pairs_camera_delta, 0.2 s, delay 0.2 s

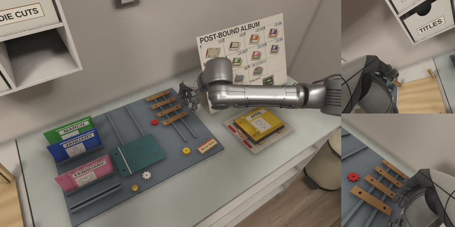R 67 -27 870, 0 72 69, -54 -59 61, 29, tips 15 28 134, 25 73 135, 7 73 135, -11 74 131. L -396 113 312, 0 68 74, 81 44 -40, 104, tips 9 10 133, 25 -112 135, 7 -113 135, -11 -113 131. Base. Camera 1473, 0 -67 -74

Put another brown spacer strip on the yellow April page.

R: position x=-13 y=+1 z=+9 rotation rx=+3.9 ry=+0.9 rz=+1.7 grip=+1 thumb thumb_x=+0 thumb_y=+0 thumb_z=+0 middle middle_x=+0 middle_y=+0 middle_z=-1 ring ring_x=+0 ring_y=-1 ring_z=+0 | L: position x=+1 y=+0 z=+0 rotation rx=+0.1 ry=+0.0 rz=+0.0 | base forward=+0 left=+0 turn_left=+0.0
